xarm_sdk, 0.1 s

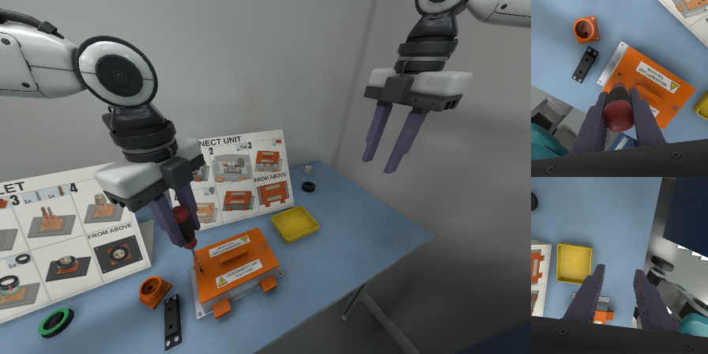R 450 -300 1158, 0 -1 -100, -95 -30 0, 42. L 395 106 1069, 0 -1 -100, 84 -54 0, 29. Base. Camera 157 -13 1344, 82 -12 -57, -14 -99 0
right.set_servo_cartesian([449.6, -299.5, 1158.0, 179.7, -0.3, -72.3])
right.set_gripper_position(276)
left.set_servo_cartesian([394.7, 106.3, 1069.0, 179.8, 0.5, 57.7])
left.set_gripper_position(192)
base.move(0.0, 0.0, 0.0)

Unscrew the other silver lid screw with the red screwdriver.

right.set_servo_cartesian([450.2, -299.7, 1157.8, 179.7, -0.3, -72.3])
left.set_servo_cartesian([394.7, 106.4, 1072.0, 179.6, 0.9, 55.6])
left.set_gripper_position(0)
